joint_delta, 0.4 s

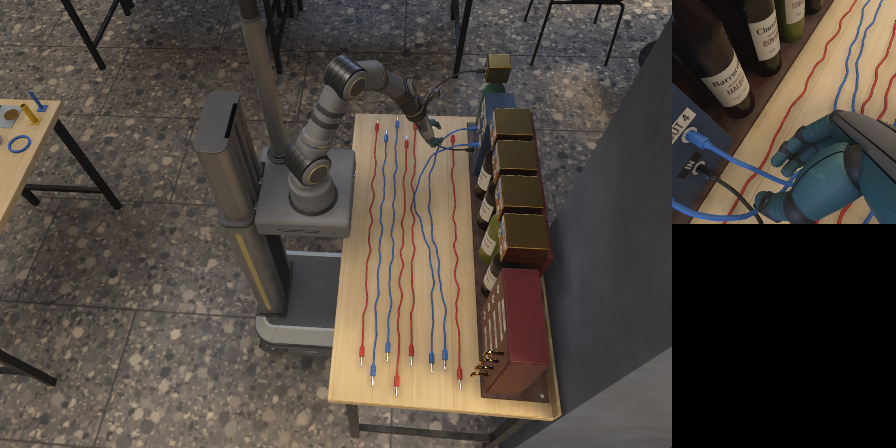R joints -39 25 8 114 126 -37 14, 440 268 192, 55 49 -68, 10 -85 -52, 24, tips 13 21 104, 18 58 105, 4 58 105. Torso joints 576. Base. Camera 271 -875 1476, -9 52 -85, 100 8 -5

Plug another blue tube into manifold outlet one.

R524455582543563477301501t500500500i500501500m500500500 B500500500
